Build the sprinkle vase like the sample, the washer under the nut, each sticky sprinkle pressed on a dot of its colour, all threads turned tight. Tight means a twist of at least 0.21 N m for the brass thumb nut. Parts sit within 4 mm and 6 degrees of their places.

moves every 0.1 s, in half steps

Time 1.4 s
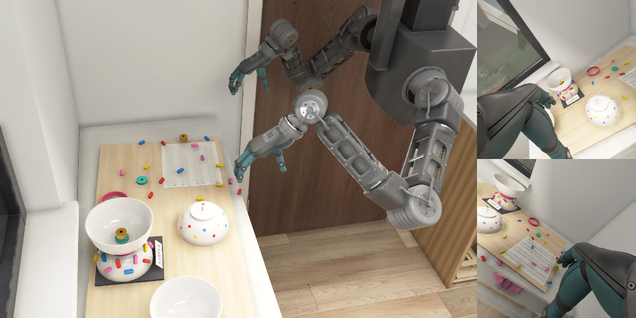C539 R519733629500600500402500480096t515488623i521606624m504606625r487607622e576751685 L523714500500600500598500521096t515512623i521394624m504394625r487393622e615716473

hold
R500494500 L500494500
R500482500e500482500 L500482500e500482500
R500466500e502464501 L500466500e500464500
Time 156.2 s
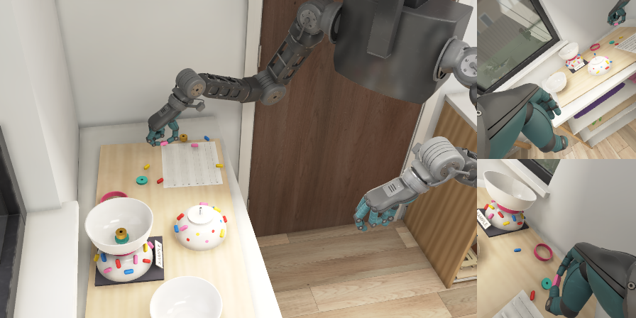C539 R450757578500600500411500455011t518528607i518564608m506544568r490541560e536739645 L590719462500600500598500520040t515481625i523426625m506426625r490460566e692706491

Re521514466
R499500502
hold
hold
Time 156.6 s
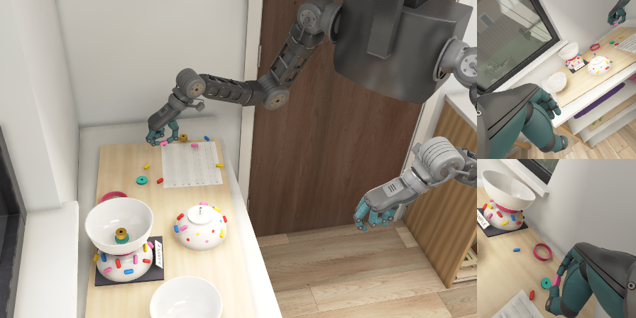C539 R450756578500600500410500455011t518528607i518564608m506544568r490541560e539740640 L590719462500600500598500520040t515481625i523426625m506426625r490460566e692706491

hold
R503480495505496503500
R505462489509492508500
R505470475515484517500
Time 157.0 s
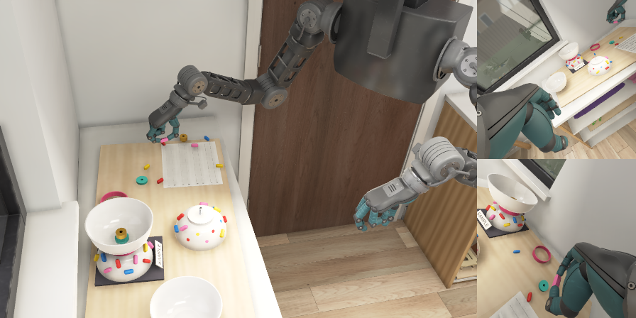C539 R450752577495600504413498452011t518528607i518564608m506544568r490541560e537740641 L590719462500600500598500520040t515481625i523426625m506426625r490460566e692706491

R508492464522474528500
R511514456527470531500
R512532455527470531500
R512546455526470530500
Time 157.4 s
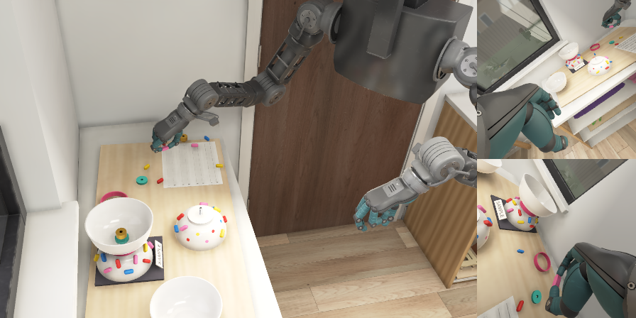C539 R451756568470593520427491432011t518528607i518564608m506544568r490541560e536739643 L590719462500600500598500520040t515481625i523426625m506426625r490460566e692706491

R512554455526470530500
R512560455526470533500
R511564456526470533500
R510572458527470531500
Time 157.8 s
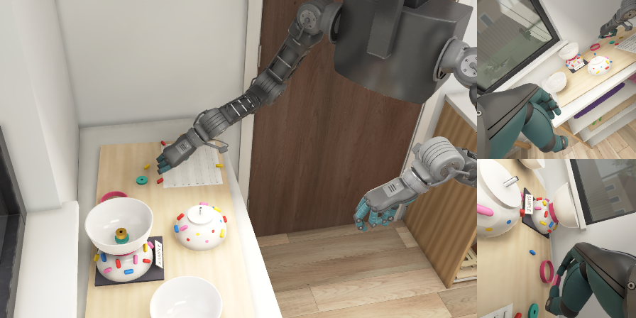C539 R453767560447580527444491418011t518528607i518564608m506544568r490541560e537739645 L590719462500600500598500520040t515481625i523426625m506426625r490460566e692706491

R508578460527470531500
R510586461526470530500
R510590468524472529500
R506572480515480520500
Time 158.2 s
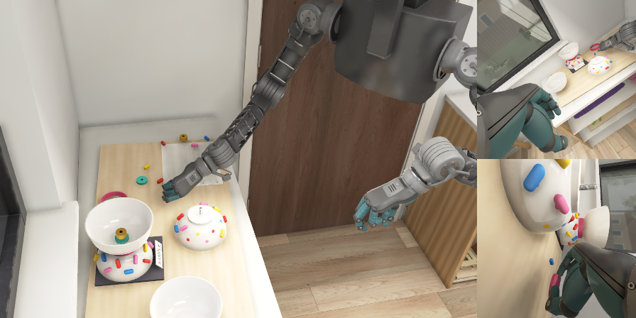C539 R454784552425560527465499406011t518528607i518564608m506544568r490541560e538740641 L590719462500600500598500520040t515481625i523426625m506426625r490460566e692706491

R503546492506490509500
R498522499
R500506500500500500500
R500500500
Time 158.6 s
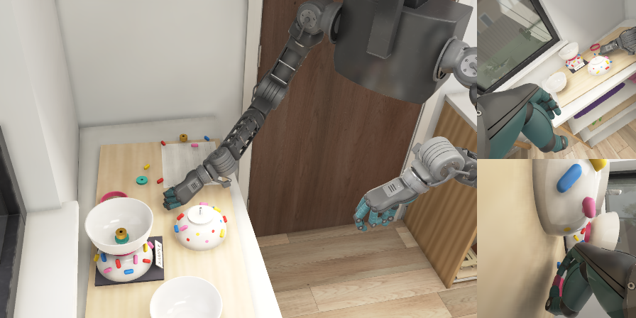C539 R454790550421556526469500405011t518528607i518564608m506544568r490541560e539740640 L590719462500600500598500520040t515481625i523426625m506426625r490460566e692706491

hold
hold
R499504502
R497510501
R497512501
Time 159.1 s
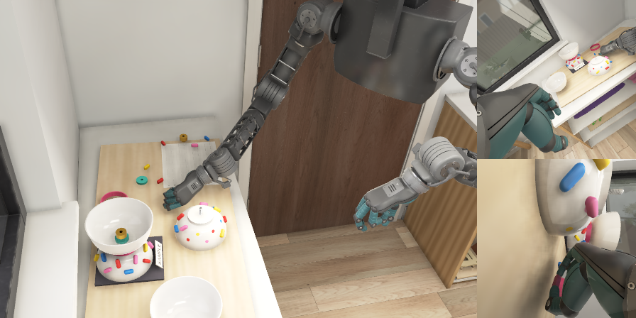C539 R454791551421556526469500405011t518528607i518564608m506544568r490541560e539740639 L590719462500600500598500520040t515481625i523426625m506426625r490460566e692706491

R497510501
R499508502
R500506500
R500502500
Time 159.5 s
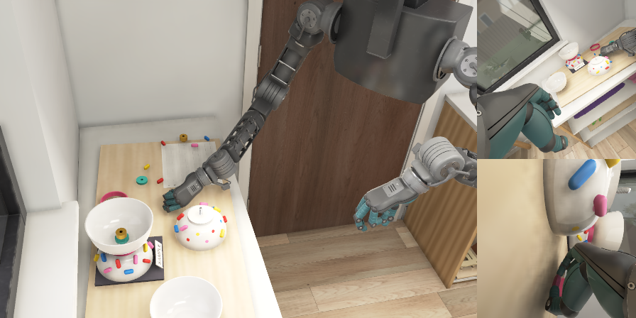C539 R454793551421556526469500405011t518528607i518564608m506544568r490541560e539741639 L590719462500600500598500520040t515481625i523426625m506426625r490460566e692706491

hold
hold
Ri500498500
Ri500499500
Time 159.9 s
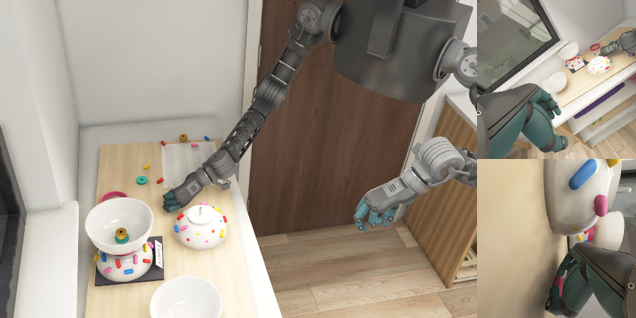C539 R454793551421556526469500405011t518528607i518564608m506544568r490541560e539741639 L590719462500600500598500520040t515481625i523426625m506426625r490460566e692706491

Rt500499500i500501500
Rt500497500i500503499
Rt500495500i500504499
Rt499492501i499508499m500500502r500499502
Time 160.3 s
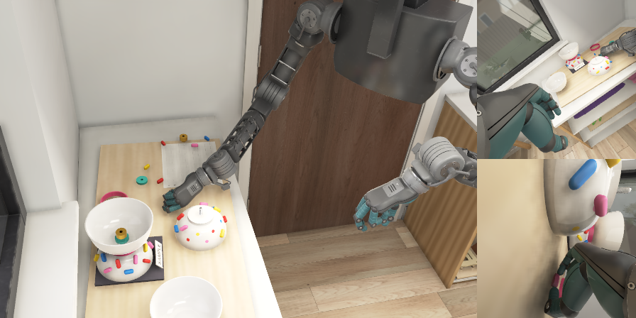C539 R454793551421556526469500405017t518524607i517568607m506544568r490541561e539740639 L590719462500600500598500520040t515481625i523426625m506426625r490460566e692706491

Rt499495500m500499504r500499504
Ri499504500m500499505r500499504
Rt499500499r500500503
R500496500
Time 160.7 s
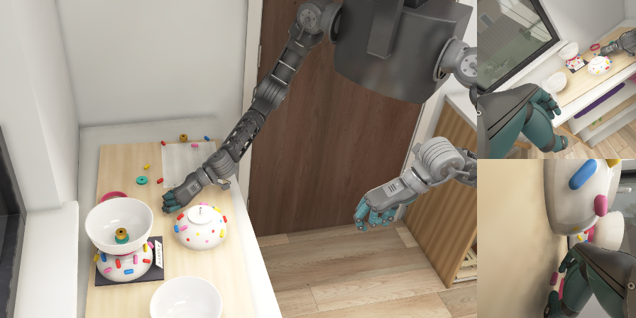C539 R454793551421556526469500405023t517520606i516573607m506543573r490540565e539740639 L590719462500600500598500520040t515481625i523426625m506426625r490460566e692706491

R500488500r500500501
R509460501m500500501
R519432504
R517446504
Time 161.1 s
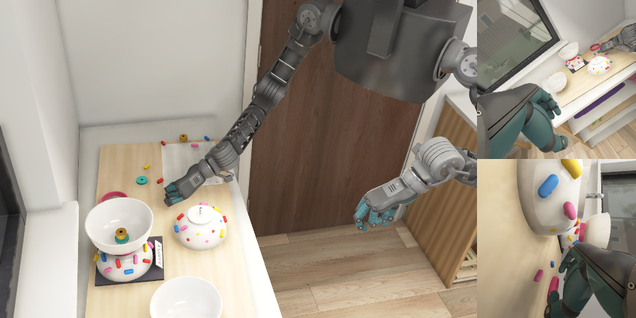C539 R456785551421556526469500405023t517520606i516573607m506543574r490540566e539740642 L590719462500600500598500520040t515481625i523426625m506426625r490460566e692706491

R506478502
hold
R500500500
hold
Re515506493
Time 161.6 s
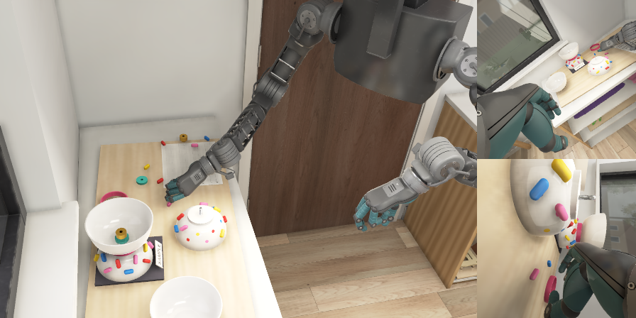C539 R457782551421556526469500405023t517520606i516573607m506543574r490540566e539740643 L590719462500600500598500520040t515481625i523426625m506426625r490460566e692706491

Re536514483
R500500500e546518476
Re547516474
R499500502e541512475
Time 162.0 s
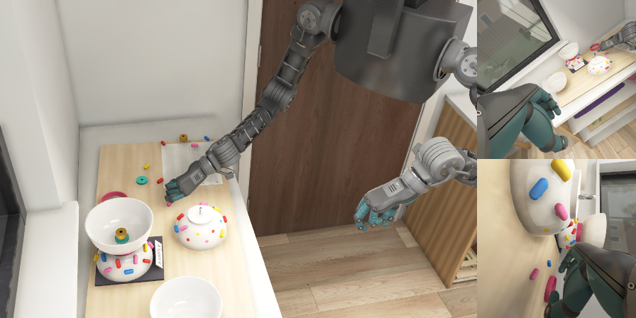C539 R457782551421556526469500405023t517520606i516573607m506543574r490540566e548743639 L590719462500600500598500520040t515481625i523426625m506426625r490460566e692706491

Re525506485
hold
R499500502
hold
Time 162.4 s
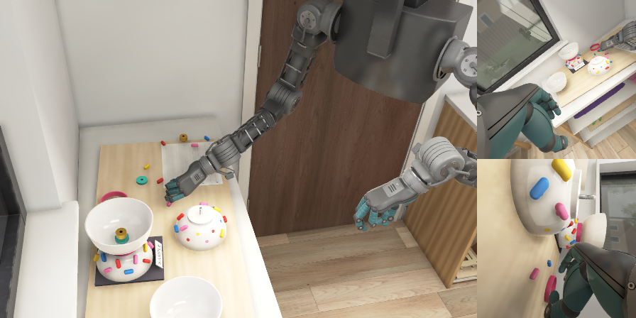C539 R456782551421556526469500405023t517520606i516573607m506543574r490540566e551744637 L590719462500600500598500520040t515481625i523426625m506426625r490460566e692706491

hold
R501478503501500498500t501505500i501495500
R500454510502500494500
R501444520505500482500t500504500i500495500
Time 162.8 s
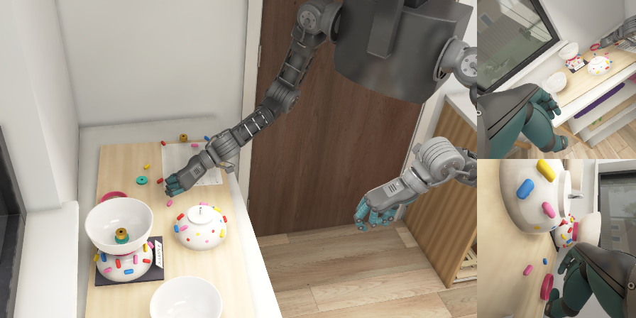C539 R457776553423559526469502405017t517524606i517569607m506543574r490540566e549743639 L590719462500600500598500520040t515481625i523426625m506426625r490460566e692706491

R500442529509500470500t500502500i500496500
R501440537510498461500t500502500
R504444547509496455500t500502500
R506448562510496451500t500499500
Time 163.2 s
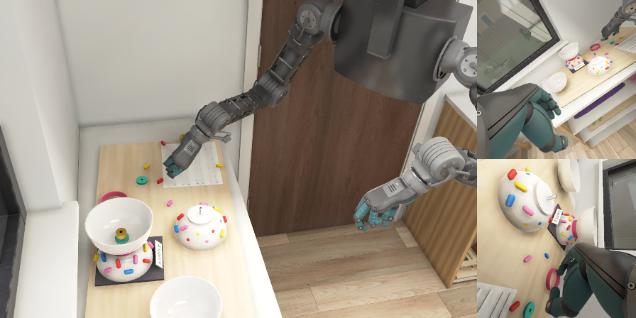C539 R458765562443576530473517405013t517527606i517566607m506543574r490540566e540740644 L590719462500600500598500520040t515481625i523426625m506426625r490460566e692706491

R507452575509496448500t500501499i500497499m500500498r500500499
R506460589507496447500t500502500i500499500m500501500r500500501
R509472603505494447500t500502500i500498500m500500499r500500499
R513488616500492454500t500500501i500501501m500500501r500500501e495488543
